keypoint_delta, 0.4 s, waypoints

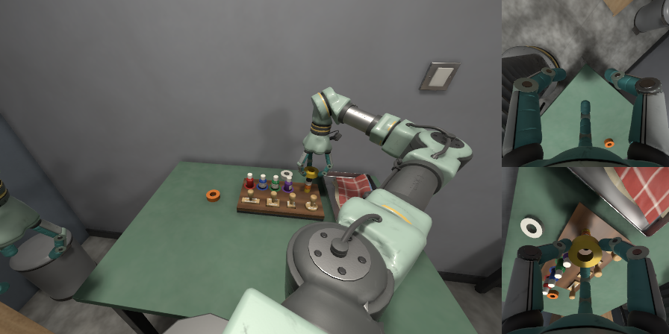R 218 409 570, 0 100 -1, -5 -1 -100, 46, tips 0 -31 146, 27 16 146, -27 15 146. L -423 351 197, -20 98 -4, -88 -17 44, 67, tips 0 41 146, 36 -21 147, -36 -21 146. Base. Head -60 34. Camera 534, 0 57 82, 100 0 0

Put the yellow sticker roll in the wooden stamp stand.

R499506498500500486501500515t500507498i491495497m509495497 L500500500496499502504500498t500501500i500500500m500500500 B500500500
